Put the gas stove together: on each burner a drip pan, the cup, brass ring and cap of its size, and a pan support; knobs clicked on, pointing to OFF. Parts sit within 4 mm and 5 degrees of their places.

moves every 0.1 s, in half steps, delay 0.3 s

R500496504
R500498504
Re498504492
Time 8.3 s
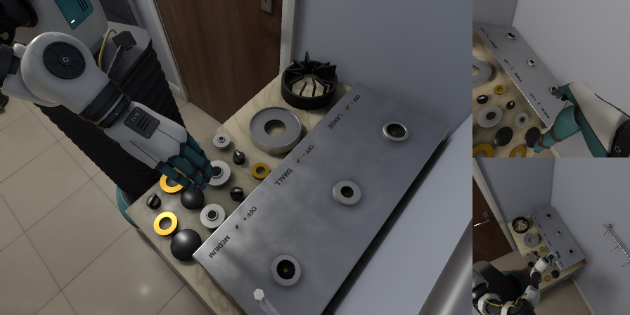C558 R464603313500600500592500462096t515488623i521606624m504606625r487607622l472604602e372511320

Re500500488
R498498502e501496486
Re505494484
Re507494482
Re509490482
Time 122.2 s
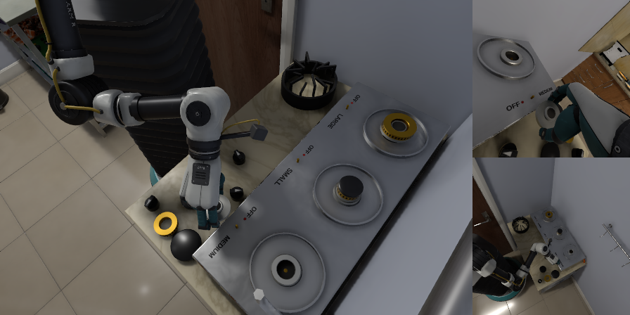C558 R480639303500600499483499401055t515511624i524581625m506581625r490540558l479540552e409605358

R589502419498482500500
R581510425498484498500
R568516438498488498500
R548514454498492498500
R523506481
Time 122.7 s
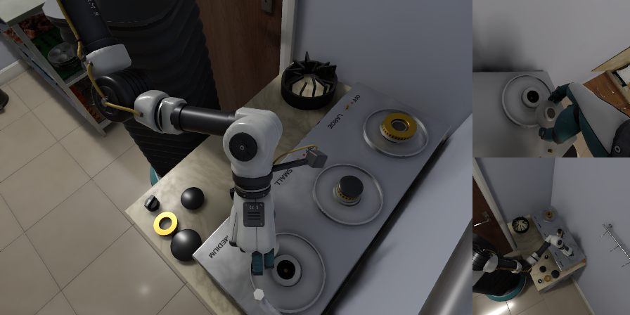C558 R503638282500600499499499400055t515511625i524581625m506581625r490542556l478541551e438597355

R506500498
R496498504498498500500
hold
hold
hold
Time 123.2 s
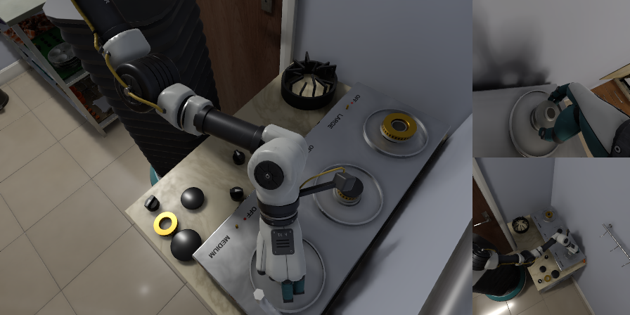C558 R510640275500600498503498400055t515511625i524581625m506581625r490542556l478541551e447592354

hold
Rt500516498i500492499
R496494504
hold
hold
hold
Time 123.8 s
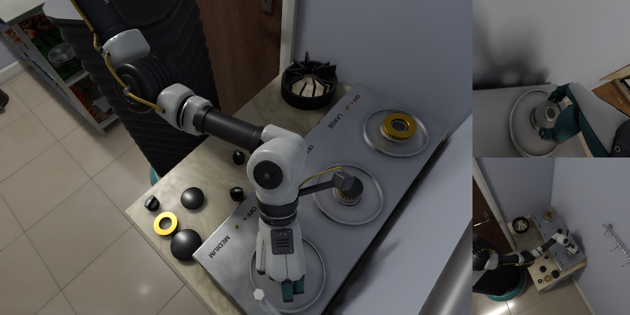C558 R510640275500600498503498400055t515511624i524581625m506581625r490542556l478541551e447592354

hold
R498498504
R498502504
R498506504
R498506502
R498506502
R498506502
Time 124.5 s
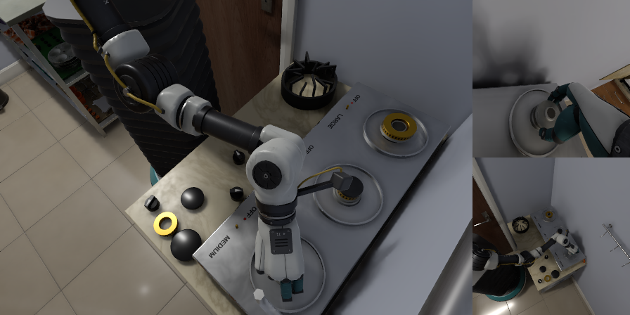C558 R510641276500600498503498400055t514511624i524581625m506581625r490542556l478541551e447592355

R498506502
R498506504
R498506504t502516499
R498504504
R498500502
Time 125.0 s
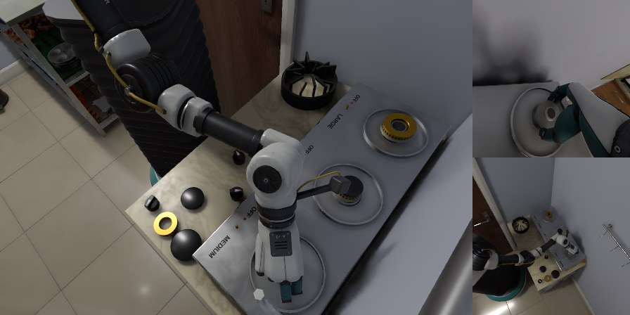C558 R510644275500600498503498400055t514511624i524581625m506581625r490542556l478541551e448592355

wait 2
R498498502t501510499i499495500m500496499
R498494502t500502500i500499500m500499500
R498474504t500498500i500502500m500502500
R494456506500502500500t500496500i500504500m500504500
R471456515500508500500t500493500i500508500m500508500r500499501l500499501
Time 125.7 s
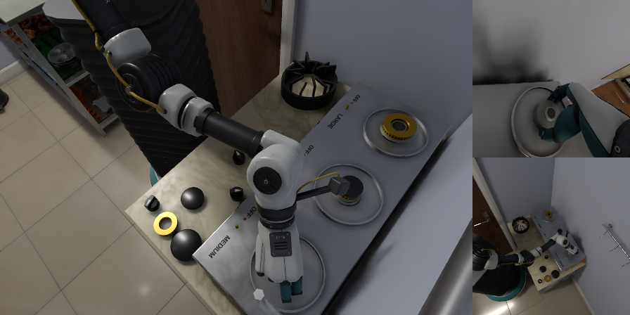C558 R510645275500600498503498400056t515510624i524581625m506581625r490542556l478541551e448592355

R443472528500516500500t500491500i500511500m500510500r500497503l501498503
R411488543500526500500i500507500r500498506l501498505
R394496552500532500500t500497500
R382504556500536500500i499500500r500500503
R382512556500538500500r500500502l500500502
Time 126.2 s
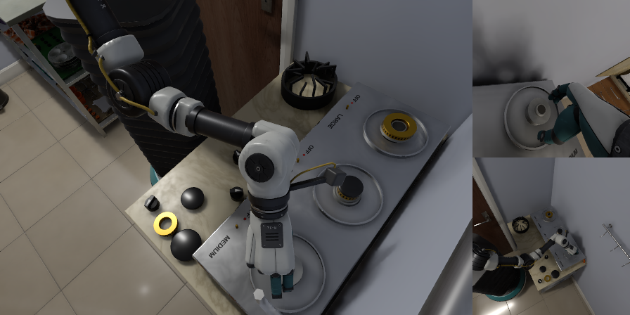C558 R502638279500600498495498400075t515502625i524592625m506591625r490540558l479540553e435597354

R384520554502538500500r500500502
R386528554502538502500r500500502l500500502
R388538552502536502500r500500502l500500502
R392548550502536502500r500500502
R394552548502536500500
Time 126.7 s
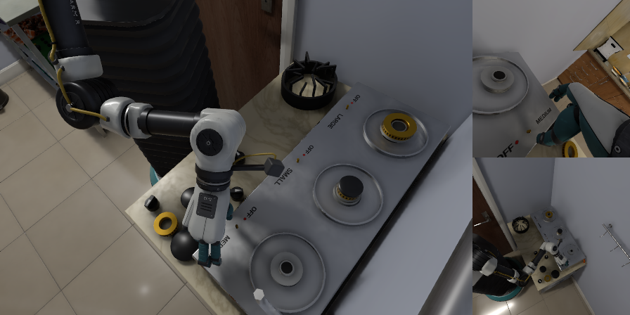C558 R473641293500600498464498407078t515500625i523593625m506593625r490540564l479539557e406600352

R400552546500534500500
R415542539500528502500
R435532532500522502500
R465516519502512500500
hold
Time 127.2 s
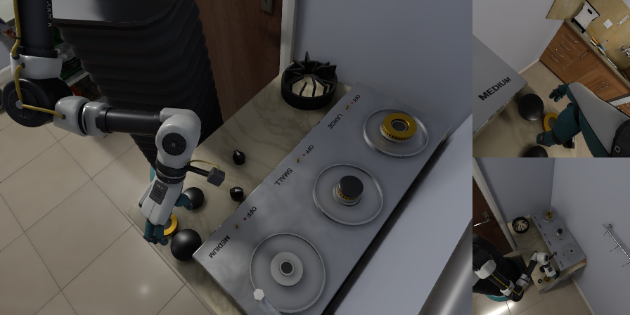C558 R445654305499600498437498422078t515500625i523593625m506593625r490540566l478539559e385596353

hold
hold
hold
hold
hold
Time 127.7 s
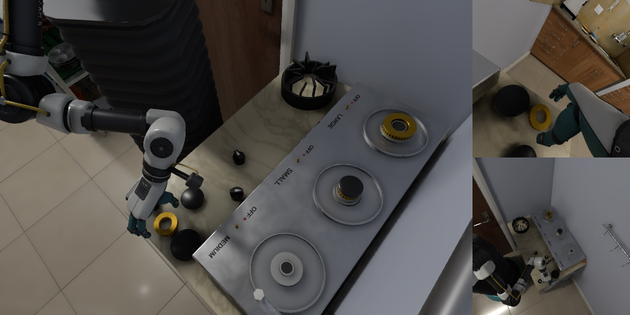C558 R438658308499600499431499427078t515500625i523593625m506593625r490540566l478539559e381594353

R504498500
hold
hold
hold
R502518502t500504500i500495500m500495500
R502538502498500502500
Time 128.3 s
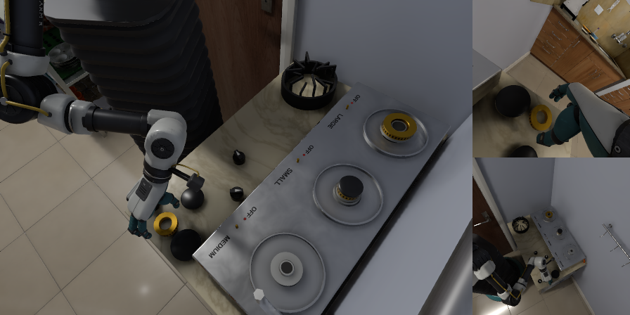C558 R439658308499600499431499427078t515500625i523593625m506593625r490540566l478539559e382594353

R502542504t500504500i500495500m500495500
R502530502t500504500i500497500m500496500
R500514502t500504500
Ri500498500
Rt500509500i500495500m500496500r500501498l501500498
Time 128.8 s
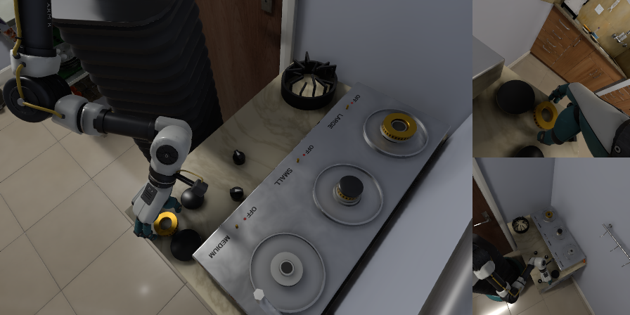C558 R439666308498600498431498427068t515505625i523587625m506587625r490540566l478539559e385600360

Rt501514499i500492500m500493499r500500497
R502498500t500501500i500501500m500501500r500500501l500500501
Rt500499500i500499500m500500501
Rt500505500i500496500m500497500r500500501l500500501
Rt501512499i500493500m500493499r500500497l501501498
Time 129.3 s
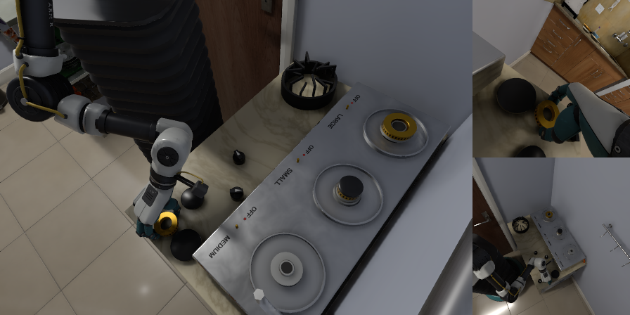C558 R439666308499600498431498427056t515511624i524583625m506583625r490540564l479539558e385601360

Rt501517498i500492499m500492498
Rr500500497l501500497
Rt501517498i499491499m500492499r500500497l500500498
Rr500500497l500500498
Rr500500497l500500498
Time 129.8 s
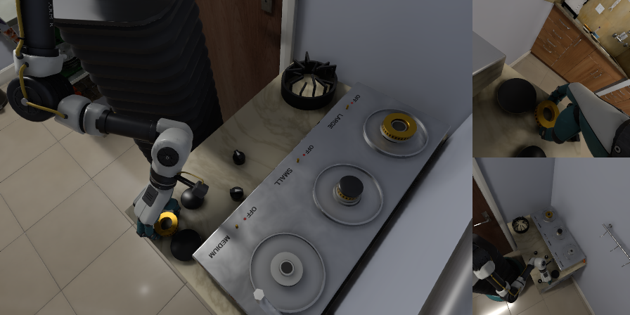C558 R439666308499600498431498427054t515512624i524581625m506581625r490540563l479540557e385601360

R500492502t502517498r500500497l500501498
R500480502
R510462496500496500500r500501498l500501498
R528442489500488500500
R551426476500476500500
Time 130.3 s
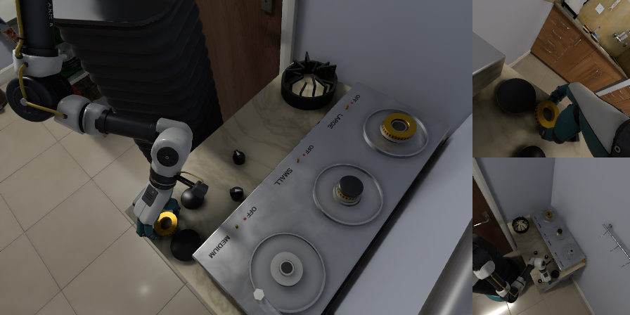C558 R439665308498600498431498427054t515512624i524581625m507581625r491540558l479541553e384600359

R577416465500468500500t501517498r499501499l500501499
R595418457500466500500
R606424452500466500500
R612436452500468500500i499490499m500496499r500502499l500500499
R618446452500468500500
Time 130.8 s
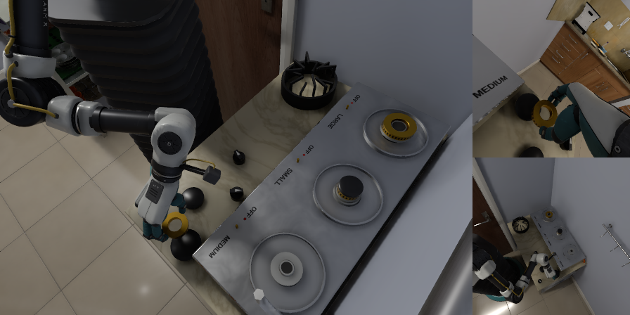C558 R453647301499600498448498414052t515513624i524582625m506578625r490541557l478542552e390595350

R622460450498468500500
R622472450498466500500
R622486450498466500500
R624496446498464498500
R612508452498466498500
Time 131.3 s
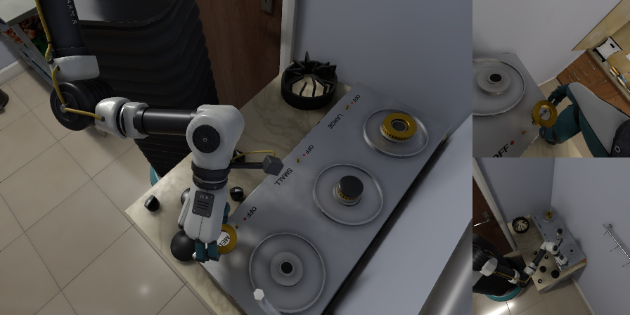C558 R487635286499600499478499402052t515513624i524582625m506578625r490543556l478542551e420599351

R591514463498472498500
R557514478498480498500
R524506491
R504500500
hold
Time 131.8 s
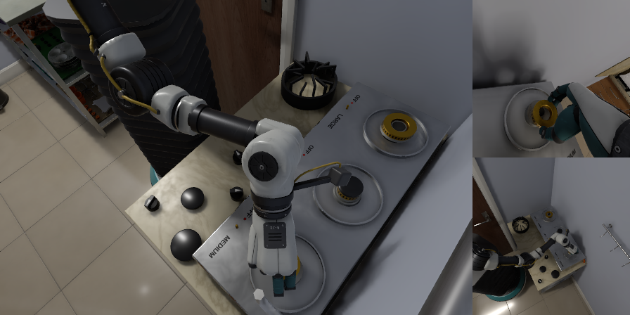C558 R510638276499600499501499400052t515513624i524582625m506578625r490543556l478542551e447592354

hold
hold
hold
R496494504
R494494504
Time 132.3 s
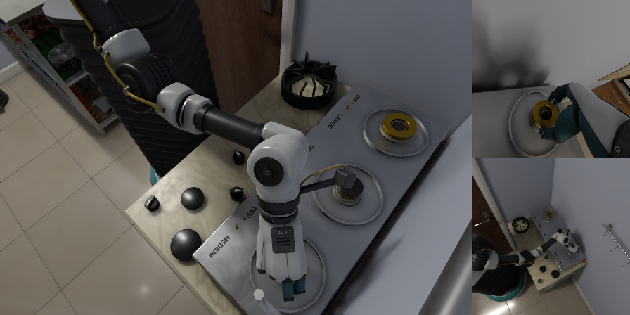C558 R510638275500600498502498400052t515513624i524582625m506578625r490543556l478542551e448592354

hold
hold
hold
R488494502499500480500
R478492505497500464500
R478492505497500470500
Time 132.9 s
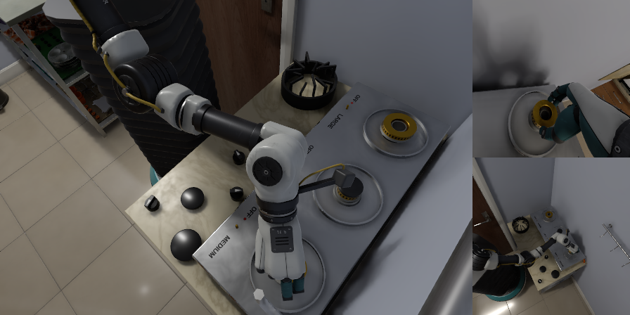C558 R510638275500600498502498400052t515513624i524582625m506578625r490543556l478542551e447592354

hold
hold
hold
hold
hold
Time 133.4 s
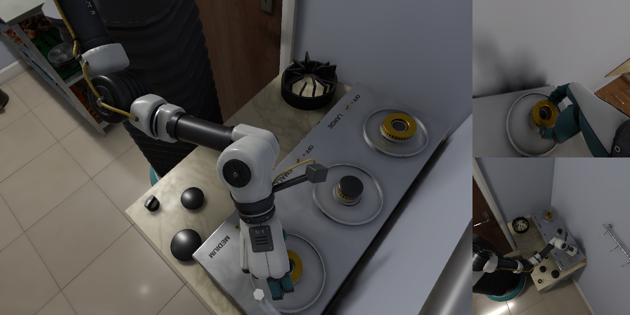C558 R507637276518598496502496400052t515513624i524582625m506578625r490543556l478542551e434596352

hold
R496496502502500502500
R498498502504500506500
R500502502
R500504504502500502500
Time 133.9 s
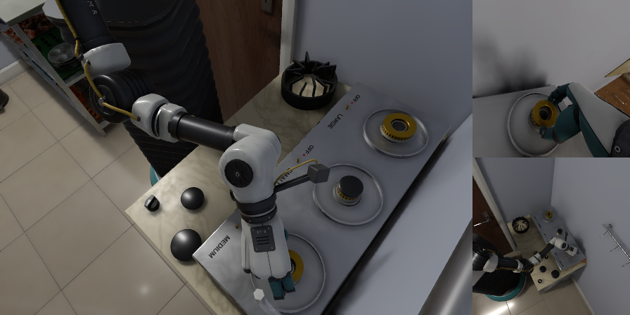C558 R508638276517598497502497400052t515513624i524582625m506578625r490543556l478542551e434596351

R498508504t503517498i498490499
R498506502
R498504502
hold
hold
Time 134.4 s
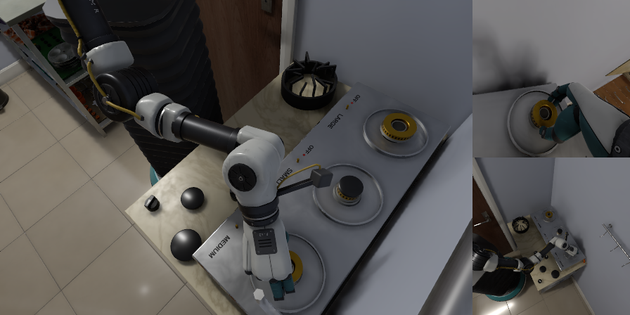C558 R508640276515599499502499400052t516513624i523582625m506578625r490543556l478542551e436596352

R498496502t501511499i499493500m500498500
R498492502t500503500i500498500m500499500
R498476502t500498500i500501500m500501500
R494462506t500496500i500503500m500503500
R477464521t500493500i500507500m500508500r500499501l500500501
R453482540500500502500t500488500i500511500m500514500r500498504l500498504
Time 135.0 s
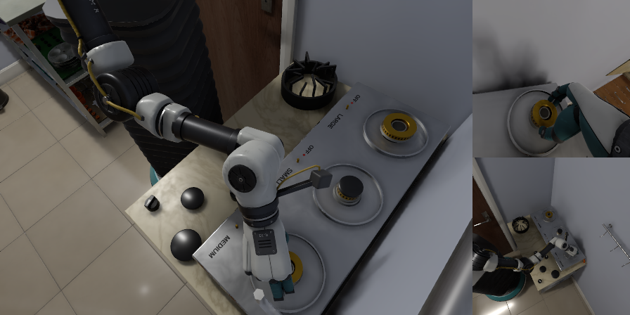C558 R508639276515599499502499400054t516512625i523582625m506579625r490543556l478542551e436596352

R430496557t499490500m500512500r500499503l500499503
R414504571500500502500r500499506l501498505
R407512579500500504500l501500503
R409518581500500506500l500500503
R411524583502500506500r500500502l500500502
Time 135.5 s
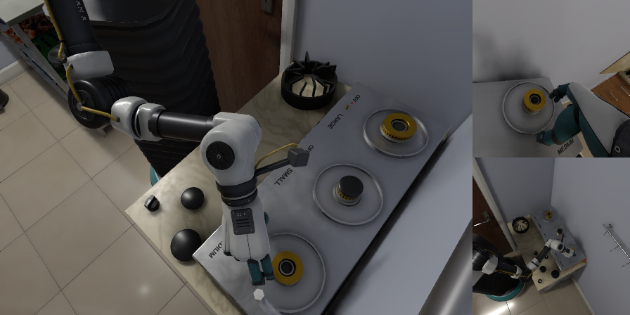C558 R495636286514599498502498400079t515500625i523594625m506594625r490541560l478540555e415598349

R415530581502500508500r500500502
R419540583500498510500r500500502l501500501
R425546581500498510500l501500501
R429556579500498510500r500499501
R435560572500498510500
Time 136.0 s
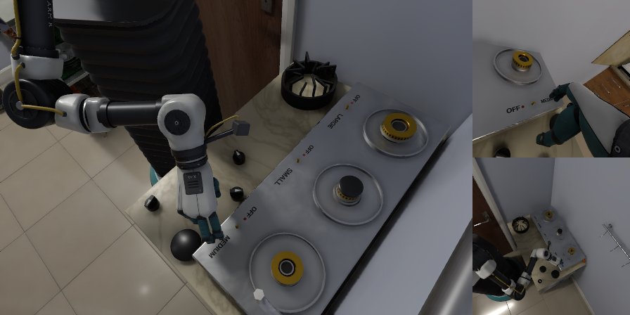C558 R471643307508600498502498400080t515499624i523594625m506594625r490541565l478540558e388596352

R444552562500500508500l500499501
R460538545500500506500
R479520525
R494508508
hold
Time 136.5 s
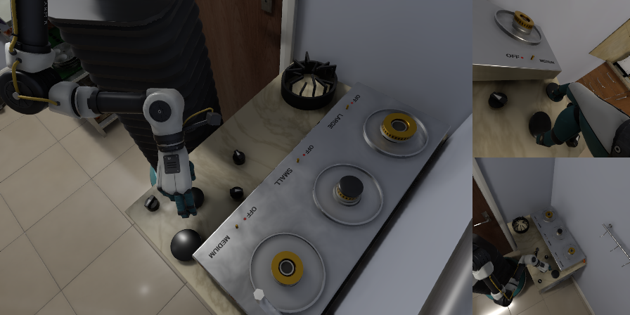C558 R455656324501600498503498400080t515499624i523594625m506594625r490540566l479539560e375601369

hold
R502496502
R502508502t500504500i500495500m500495500
R504530502500502500500
R506542502t500504500i500495500m500495500
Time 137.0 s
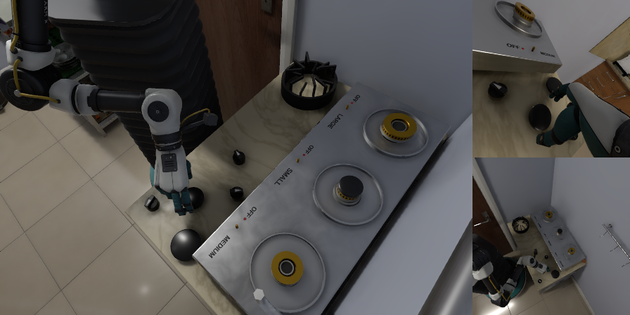C558 R454658325500600498503498400080t515499624i523594625m506594625r490540566l479539560e375601370

R506536502t500504500i500497500m500496500
R504522500t500501500i501500500m500499500
Rt500506500i500497500m500497500r500500499l500501499
Rt500502500i500499500m500499500r500501500l500501500
Rt500505500i500497500m500497500l500500499
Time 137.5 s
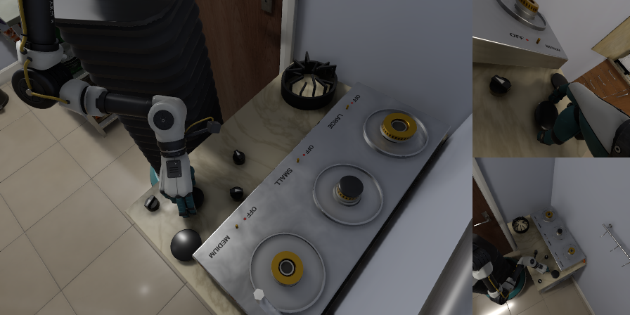C558 R455666325500600498503498400068t515505625i524588625m506588625r490540566l479539560e378605375

Rt500499500i500501500m500501500r500500501l501500500
Rt500499500m500501500
Ri500501500
hold
R504498500
hold
R504498500
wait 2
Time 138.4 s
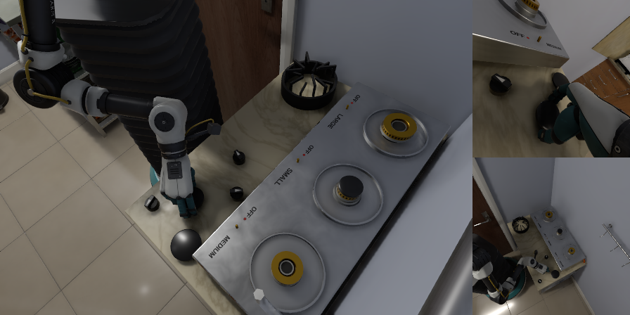C558 R455666324500600498503498400065t515507625i524587625m506587625r490540566l479539559e378605375

Rt500505500i500495500m500495500
hold
Ri500495500m500495500
Rt500498500i500495500m500499500
Rt500499500i500500499
Rt500506500i500499500m500497500r500500499
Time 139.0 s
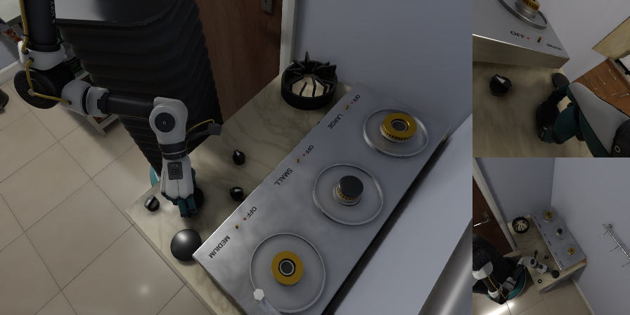C558 R455666324500600498503498400059t515509625i524582626m506583625r490540566l479539559e378605375

Rt501514499i500497500m500495499r500500497l500500498
Rt501516499i499493500m500493499
R502496502r500500497l500500497
R502486502t500515498i499491499m500491498r500500497
R504472500r500500497l501501498
R516456487500502500500r500500497l501501498
R533444473500506502500r500500497l500501498
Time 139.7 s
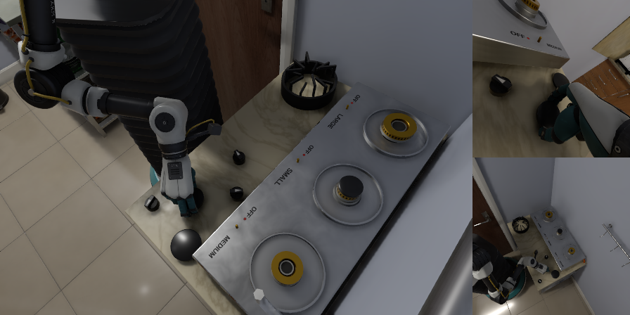C558 R455666324500600498503498400056t515510624i524581625m506582625r490540563l479539556e378605375

R554430456500506502500
R572424443500506500500t501516499m500492499r500501497l500500498
R584424433500504500500
R586432431
R587438429r499501499l500501499
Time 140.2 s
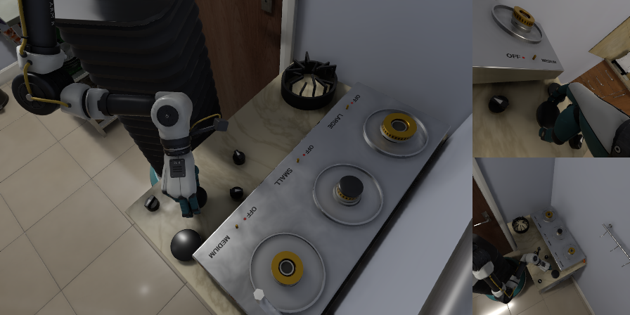C558 R463653317500600498499498400056t515510624i524580625m506581625r491540559l479541553e387603363

R591444427498498500500
R593456423498496500500
R593468421498494500500r500502499
R591482421
R585492423498496500500
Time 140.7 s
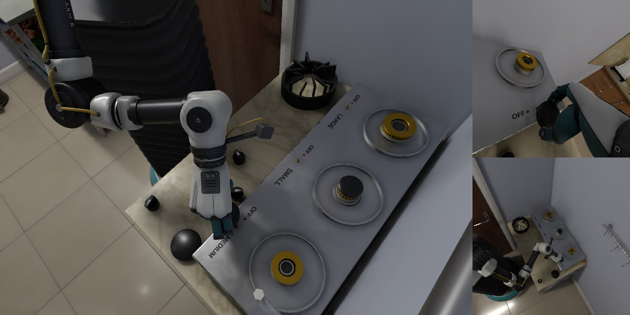C558 R486637298500600499499499400056t515510624i524580625m506581625r490542557l478541552e415602354

R572502435498496500500
R558506446
R533506469498498498500
R512502492
R498500502
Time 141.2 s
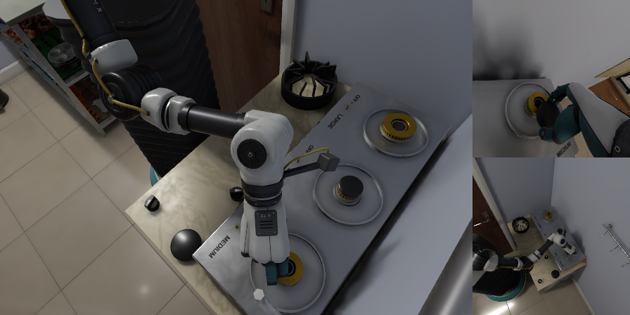C558 R507635278499600499502499400055t515510624i524580625m506581625r490543556l478542551e445593353

hold
hold
hold
hold
R496496506
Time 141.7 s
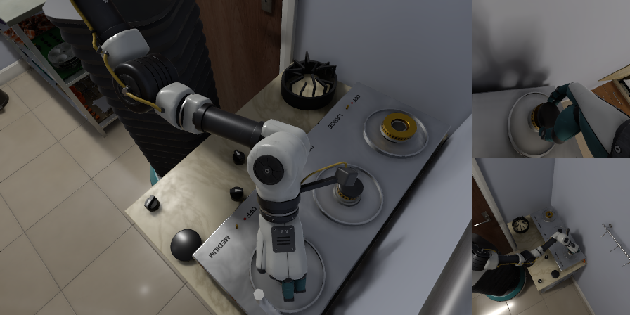C558 R510636275500600498503498400055t515511624i524579625m506582626r490543556l478542551e447591353

hold
hold
hold
hold
R500494502
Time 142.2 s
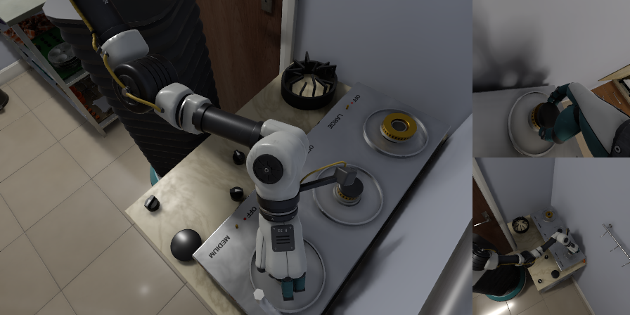C558 R510637276500600498503498400055t515511624i524579625m506582626r490543556l478542551e447592354

R504496502
R506500502
R504504502
R500506502
R498506502
R498506502
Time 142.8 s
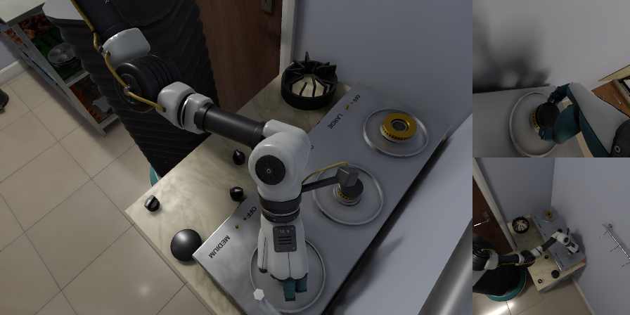C558 R511638275500600498503498400055t515511624i524579625m506582626r490543556l478542551e448591354

hold
R498498504
hold
hold
Rt501510500i500497500m500494499
R498492502t500502500i500499500m500499500
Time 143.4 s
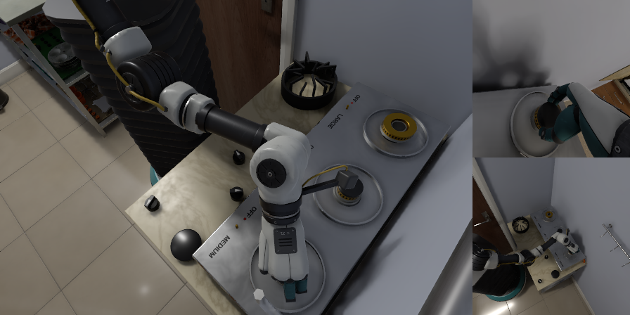C558 R511639275500600498503498400055t515511624i524579625m506582626r490543556l478542551e449591354

R498476504t500498500i500501500m500501500
R492460504t500497500i500503500m500503500
R468464511t500494500i500508500m500506500r500499501l500500501
R439480518t500483500i500520500m500518500r500498504
R405500527i499515501r500499503l501498505
R385508530t500491499i500511499r500499506l500499504
R377518530r500499505l500499502
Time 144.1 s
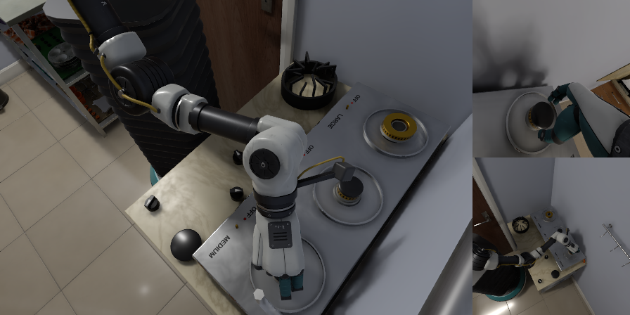C558 R505634277500600498503498400074t515501625i524590626m506591626r490542557l478542552e440594352

R379524526i500502500r500500504l500500502
R383536524r500500502
R387548526502502500500r500500502
R397562534l500500502
R409570543
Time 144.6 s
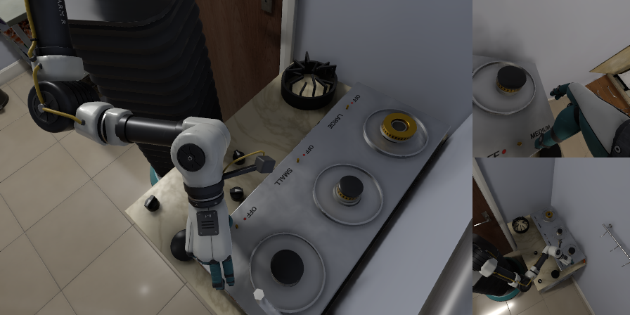C558 R475640284500600498503498400094t515492624i524602626m506601626r490541564l478540557e399591343

R430566545r500499501
R453552538500498500500l501499501
R477530525
R492510510
hold
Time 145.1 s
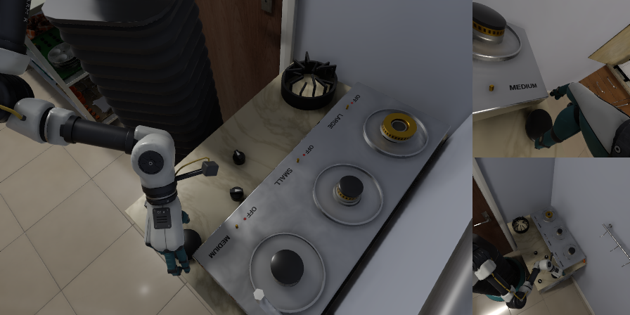C558 R454656293501600498503498400094t515492624i524601626m506601626r490540566l478540559e379584344

R502498500
hold
hold
hold
R504496500
hold
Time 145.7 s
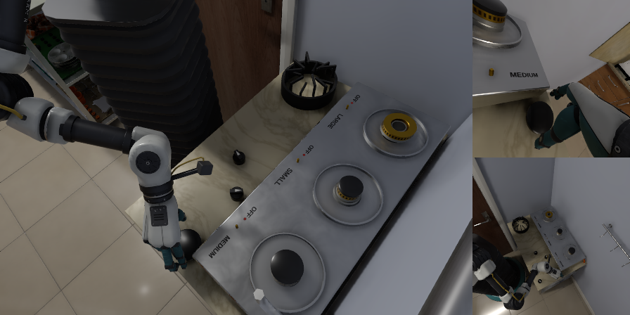C558 R452658294500600498503498400094t515492624i524601626m506601626r490540566l479539559e378584345

hold
hold
R502520502t500506500i500497499m500496499
R502540502
R502542504t500505500i500497499m500495500
R502530504t500501500i500499500m500499500
